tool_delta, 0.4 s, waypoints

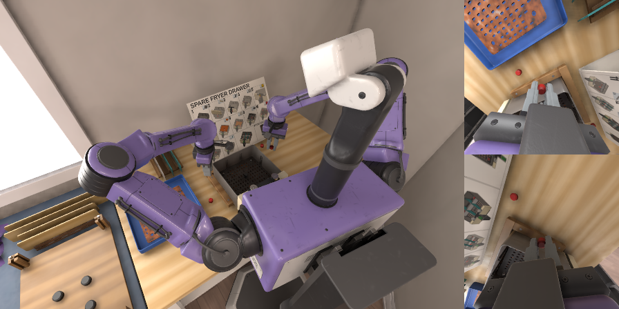R 172 689 709, 0 100 1, 95 0 -30, 17. L -99 685 567, 0 100 0, 12 0 99, 17. Base. Camera 796, 0 72 69, 100 1 0

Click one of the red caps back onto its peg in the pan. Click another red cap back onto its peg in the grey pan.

R402515463499499500483 L450554498500500501483 B500500500
